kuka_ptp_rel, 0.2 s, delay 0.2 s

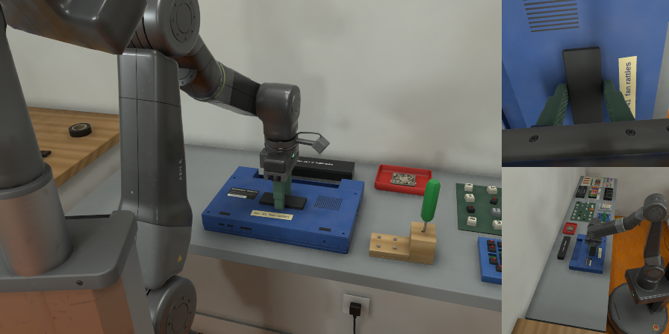R joints 24 23 96 0 60 85, 410 -230 877, 0 0 -100, -94 33 0, 43. Torso joints 326. Base. Camera -486 -192 1438, 88 3 -47, 0 -100 -5

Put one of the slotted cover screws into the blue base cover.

PTP_REL {A1 0.02, A2 -0.06, A3 -0.13, A4 0.00, A5 0.19, A6 -0.02}
GRIP(60.3)
